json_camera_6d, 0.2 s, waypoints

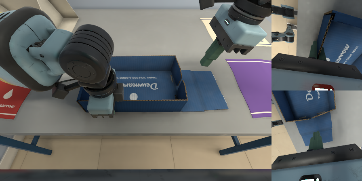R 198 -83 351, -15 55 82, 0 -83 55, 0. L -74 58 376, 1 56 83, -1 -83 56, 2. Base. Head 0 56. Camera 363, 0 -56 -83
{"right": {"position": [0.198, -0.083, 0.351], "rotation": [-0.988, -0.086, -0.128, 0.001, -0.834, 0.552], "gripper": 0.000}, "left": {"position": [-0.074, 0.058, 0.376], "rotation": [-1.000, 0.009, 0.001, -0.007, -0.831, 0.556], "gripper": 0.002}, "base": [0.000, 0.000, 0.000], "head": [0.000, 0.979]}

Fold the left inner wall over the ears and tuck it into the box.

{"right": {"position": [0.231, -0.076, 0.348], "rotation": [-0.973, -0.130, -0.191, 0.001, -0.829, 0.559], "gripper": 0.000}, "left": {"position": [-0.074, 0.060, 0.380], "rotation": [-1.000, 0.009, 0.000, -0.007, -0.830, 0.557], "gripper": 0.000}, "base": [0.000, 0.000, 0.000], "head": [0.000, 0.979]}
